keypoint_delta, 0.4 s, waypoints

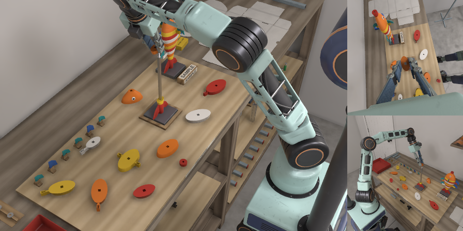R -61 789 1117, 21 88 42, 89 0 -46, 25. Base. Camera 1121, 0 70 71, 100 0 0

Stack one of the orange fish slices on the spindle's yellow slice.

R503651511517498498505498496 B500500500
